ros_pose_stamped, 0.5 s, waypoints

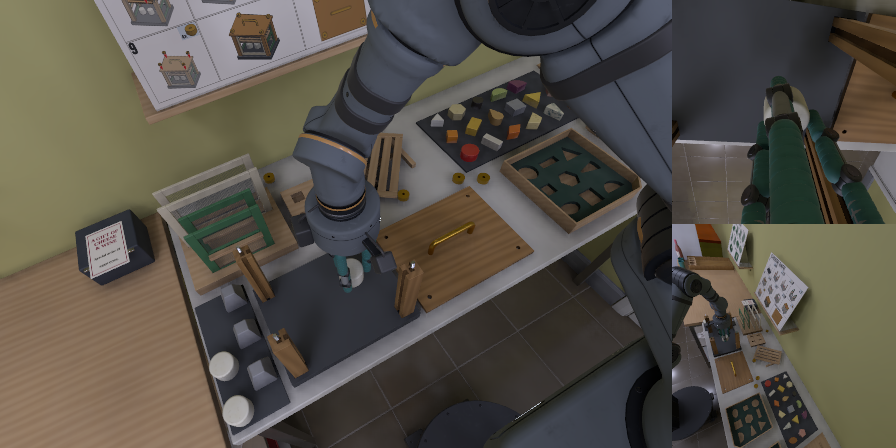R 457 162 100, -1 0 -100, 77 -64 0, 43. Base. Camera 192 273 670, 53 -19 -82, -46 -89 -9
pose: {position: {x: 0.4567, y: 0.1619, z: 0.1005}, orientation: {x: 0.906, y: 0.424, z: -0.004, w: 0.000}}
gripper: {position: 0.0425}
base: {forward: 0.0000, left: 0.0000, turn_left: 0.000}

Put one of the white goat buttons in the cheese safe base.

pose: {position: {x: 0.4535, y: 0.1474, z: 0.0819}, orientation: {x: 0.906, y: 0.423, z: -0.002, w: 0.002}}
gripper: {position: 0.0389}
base: {forward: -0.0003, left: 0.0000, turn_left: 0.000}
